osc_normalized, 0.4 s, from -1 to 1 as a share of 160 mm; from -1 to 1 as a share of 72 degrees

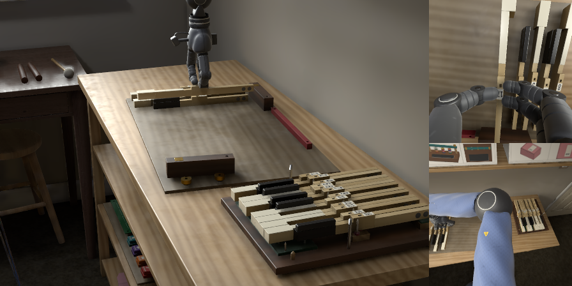R 799 45 87, 1 0 -100, 9 100 0, 6, tips 0 -15 159, 15 13 160, -15 13 161. Base. Camera 174 -1884 714, 30 88 -37, 94 -33 -1

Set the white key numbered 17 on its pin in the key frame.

[0.026, -0.605, 0.067, -0.003, 0.002, 0.007, 1.00, 0.000, 0.000, 0.000, 0.000, 0.000, 0.000, 0.000, 0.000, 0.000, 0.000, 0.000, 0.000]
